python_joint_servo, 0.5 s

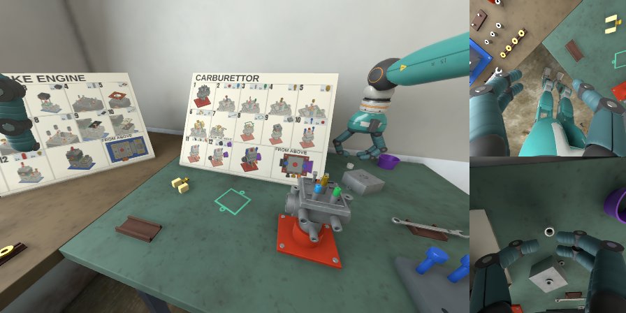R joints 73 55 -74 43 -86 74 -63, 575 -452 40, 1 -1 -100, -43 -90 1, 24, tips 0 -21 130, 12 20 130, -12 20 131. L joints 89 79 -71 125 -81 85 -4, 369 235 219, 1 0 -100, 34 -94 0, 80, tips 0 49 146, 12 -48 146, -12 -48 146. Torso joints 480. Base. Head -9 29. Camera 198 -14 282, 87 -13 -48, -15 -99 0
right.servo_j([1.277, 0.966, -1.294, 0.746, -1.506, 1.292, -1.099])
right.gripper.move(0.024)
right.move_thumb(0.000, -0.021, 0.130)
right.move_index(0.012, 0.020, 0.130)
right.move_middle(-0.012, 0.020, 0.131)
left.servo_j([1.557, 1.381, -1.245, 2.181, -1.407, 1.491, -0.076])
left.gripper.move(0.080)
left.move_thumb(0.000, 0.049, 0.146)
left.move_index(0.012, -0.048, 0.146)
left.move_middle(-0.012, -0.048, 0.146)
torso.move(0.480)
base.move(0.000, 0.000, 0.000)
head.move(-0.150, 0.500)

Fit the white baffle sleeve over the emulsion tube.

right.servo_j([1.252, 0.885, -1.288, 0.599, -1.495, 1.261, -1.188])
left.gripper.move(0.081)
head.move(-0.147, 0.499)
